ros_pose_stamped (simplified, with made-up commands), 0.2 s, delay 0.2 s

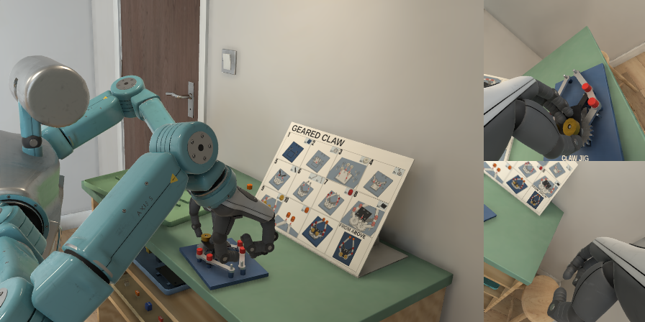R 490 -392 208, 0 0 -100, 99 15 0, 8, tips 18 30 107, 18 63 108, 6 43 74. L 531 5 57, 1 -1 -100, -63 77 -1, 30, tips 15 -25 124, 23 -69 125, 7 -69 125. Base. Camera 272 -1008 574, 30 90 -30, 95 -30 5
right_pose: {position: {x: 0.4904, y: -0.3918, z: 0.2077}, orientation: {x: 0.653, y: 0.758, z: 0.001, w: 0.002}}
right_gripper: {position: 0.0079}
right_thumb: {thumb_x: 0.0177, thumb_y: 0.0304, thumb_z: 0.1066}
right_index: {index_x: 0.0177, index_y: 0.0633, index_z: 0.1080}
right_middle: {middle_x: 0.0064, middle_y: 0.0432, middle_z: 0.0737}
left_pose: {position: {x: 0.5314, y: 0.0054, z: 0.0574}, orientation: {x: -0.337, y: 0.942, z: -0.004, w: 0.004}}
left_gripper: {position: 0.0296}
left_thumb: {thumb_x: 0.0151, thumb_y: -0.0246, thumb_z: 0.1242}
left_index: {index_x: 0.0234, index_y: -0.0693, index_z: 0.1250}
left_middle: {middle_x: 0.0066, middle_y: -0.0691, middle_z: 0.1251}
base: {forward: 0.0000, left: 0.0000, turn_left: 0.000}

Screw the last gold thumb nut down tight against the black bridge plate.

right_pose: {position: {x: 0.4902, y: -0.3919, z: 0.2078}, orientation: {x: 0.653, y: 0.758, z: 0.001, w: 0.002}}
right_thumb: {thumb_x: 0.0177, thumb_y: 0.0297, thumb_z: 0.1067}
right_index: {index_x: 0.0177, index_y: 0.0632, index_z: 0.1079}
right_middle: {middle_x: 0.0064, middle_y: 0.0433, middle_z: 0.0739}
left_pose: {position: {x: 0.5313, y: 0.0054, z: 0.0574}, orientation: {x: -0.337, y: 0.942, z: -0.004, w: 0.004}}
left_gripper: {position: 0.0176}
left_thumb: {thumb_x: 0.0152, thumb_y: -0.0283, thumb_z: 0.1242}
left_index: {index_x: 0.0234, index_y: -0.0625, index_z: 0.1250}
left_middle: {middle_x: 0.0066, middle_y: -0.0604, middle_z: 0.1251}
base: {forward: 0.0000, left: 0.0001, turn_left: 0.000}
